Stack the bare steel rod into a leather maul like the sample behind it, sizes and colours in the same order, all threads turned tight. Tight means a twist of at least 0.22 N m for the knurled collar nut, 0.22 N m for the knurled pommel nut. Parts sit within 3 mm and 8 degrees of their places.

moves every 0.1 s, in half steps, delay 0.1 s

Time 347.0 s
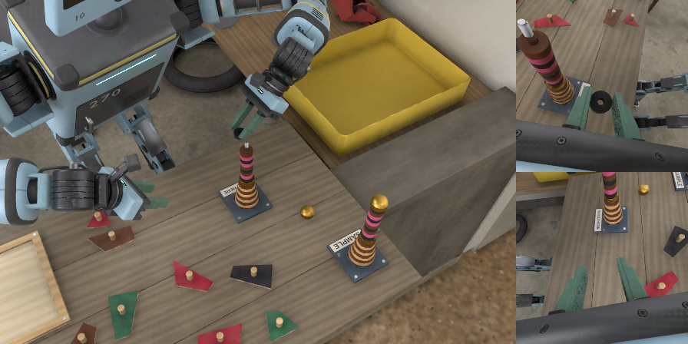C552 R453716400552571548567500426041e348679377 L497715445443570458440500580028e539682543

L545428440500488498500
L526444446500490500500
L509462454500492500500
L498478466
L490490478
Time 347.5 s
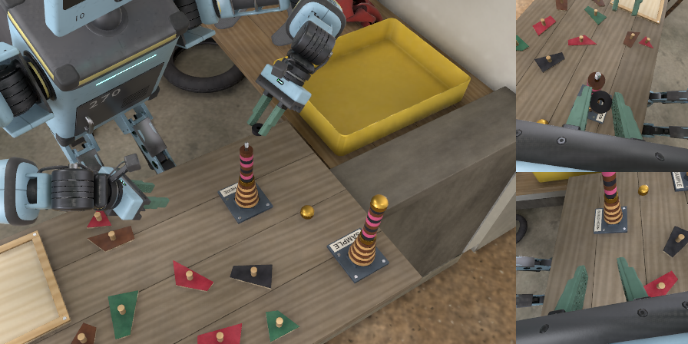C552 R453716399552571548567500426041e348679377 L505699432447571453434500575028e537676532

L493498489500498500500e496488493
Le498492500
L500500500
hold
L498500499498500500500
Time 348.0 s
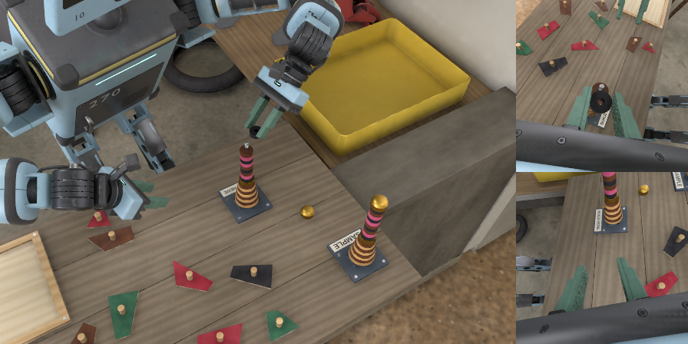C552 R453716400552571548567500426041e348679377 L504699430447571453433500574028e536675531

L485500487495500505500
L474502478490500511500
L474502478490500511500
L484502483494500508500
L492502492497500503500
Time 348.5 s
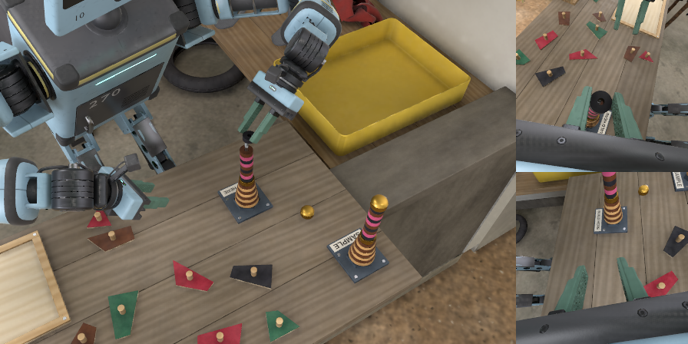C552 R453716399552571548567500426041e348678377 L499699426443565449433500574028e537678529

L497508497
L498512500
L500516502
L503520503
L505528505
